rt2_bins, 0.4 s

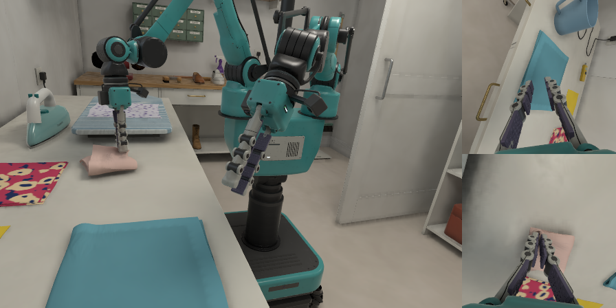R 283 -608 844, 13 5 -99, 94 32 14, 4. L 730 -410 939, 41 -49 -77, 50 -58 64, 26. Camera 1128 -553 1136, -89 29 -35, 28 96 8

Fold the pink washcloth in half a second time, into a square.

0 124 125 142 127 131 128 171 128 128 128 128 128 128 197
